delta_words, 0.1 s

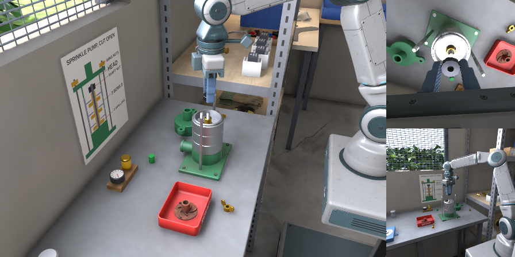R 45 409 760, 0 100 0, 15 0 -99, 31. Base. Camera 629, 0 56 83, 100 -1 0

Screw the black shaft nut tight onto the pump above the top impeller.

R down 7 away 1 close 31 B500500500
